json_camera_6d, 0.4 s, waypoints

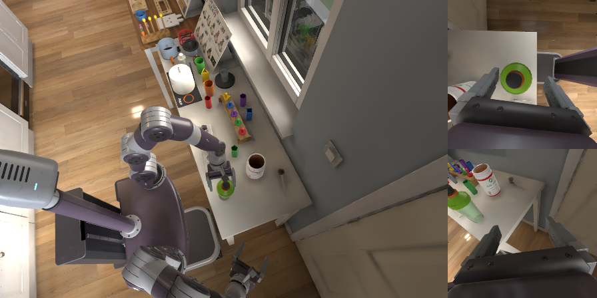R 118 418 947, 44 -40 80, 86 44 -26, 94. L -6 162 1063, 12 76 64, -98 18 -3, 94. Base. Camera 1228, -5 -43 -90
{"right": {"position": [0.118, 0.418, 0.947], "rotation": [0.256, -0.804, -0.536, 0.859, 0.444, -0.255], "gripper": 0.094}, "left": {"position": [-0.006, 0.162, 1.063], "rotation": [0.135, 0.625, -0.768, -0.983, 0.179, -0.027], "gripper": 0.094}, "base": [0.000, 0.000, 0.000]}

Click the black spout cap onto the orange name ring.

{"right": {"position": [0.117, 0.418, 0.947], "rotation": [0.256, -0.805, -0.536, 0.859, 0.444, -0.256], "gripper": 0.094}, "left": {"position": [-0.065, 0.138, 1.026], "rotation": [0.134, 0.624, -0.769, -0.984, 0.179, -0.027], "gripper": 0.094}, "base": [0.000, 0.000, 0.000]}
